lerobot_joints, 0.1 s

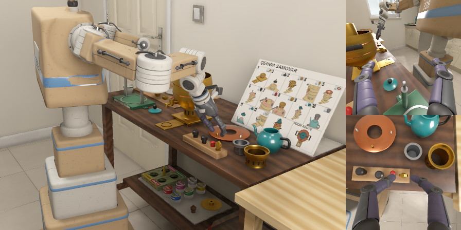R joints 71 74 -73 118 -63 -20 -156, 426 -383 878, 48 11 -87, 23 -97 0, 34, tips 0 -25 146, 0 25 147. L joints 73 45 -89 64 -78 75 86, 344 201 942, -33 -93 -15, -94 34 1, 126, tips 0 75 146, 0 -74 147. Torso joints 468. Base. Camera -199 -1478 1392, 36 87 -34, 92 -38 1
{"right_j1.pos": 71.1, "right_j2.pos": 73.9, "right_j3.pos": -73.4, "right_j4.pos": 118.4, "right_j5.pos": -62.9, "right_j6.pos": -20.2, "right_j7.pos": -156.2, "right_grip.pos": 27, "right_thumb_x.pos": 0.0, "right_thumb_y.pos": -25.5, "right_thumb_z.pos": 146.1, "right_index_x.pos": 0.0, "right_index_y.pos": 24.8, "right_index_z.pos": 146.7, "left_j1.pos": 73.1, "left_j2.pos": 44.8, "left_j3.pos": -89.4, "left_j4.pos": 64.3, "left_j5.pos": -77.6, "left_j6.pos": 75.1, "left_j7.pos": 85.8, "left_grip.pos": 100, "left_thumb_x.pos": 0.0, "left_thumb_y.pos": 74.6, "left_thumb_z.pos": 146.0, "left_index_x.pos": 0.0, "left_index_y.pos": -74.1, "left_index_z.pos": 146.5, "t1.pos": 467.7, "forward.pos": 0.0, "left.pos": 0.0, "turn_left.pos": 0.0}

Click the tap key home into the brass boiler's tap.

{"right_j1.pos": 69.7, "right_j2.pos": 73.4, "right_j3.pos": -74.0, "right_j4.pos": 117.1, "right_j5.pos": -60.9, "right_j6.pos": -21.1, "right_j7.pos": -157.7, "right_grip.pos": 27, "right_thumb_x.pos": 0.0, "right_thumb_y.pos": -25.6, "right_thumb_z.pos": 146.3, "right_index_x.pos": 0.0, "right_index_y.pos": 25.2, "right_index_z.pos": 146.8, "left_j1.pos": 73.1, "left_j2.pos": 44.8, "left_j3.pos": -89.4, "left_j4.pos": 64.3, "left_j5.pos": -77.6, "left_j6.pos": 75.1, "left_j7.pos": 85.8, "left_grip.pos": 100, "left_thumb_x.pos": 0.0, "left_thumb_y.pos": 74.6, "left_thumb_z.pos": 146.0, "left_index_x.pos": 0.0, "left_index_y.pos": -74.1, "left_index_z.pos": 146.5, "t1.pos": 467.7, "forward.pos": 0.0, "left.pos": 0.0, "turn_left.pos": 0.0}
